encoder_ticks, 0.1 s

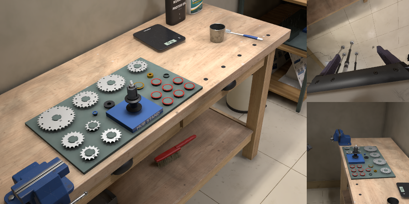R joints 115 103 -62 108 112 -112 0, 449 -361 281, 0 0 -100, 0 -100 0, 110. Torso joints 662. Base. Camera -44 792 840, 64 -46 -62, -61 -79 -6
3360,3218,1344,3273,3326,777,2047,110,662,0,0,2048

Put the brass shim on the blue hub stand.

3359,3219,1344,3274,3326,777,2049,110,662,32,29,2062
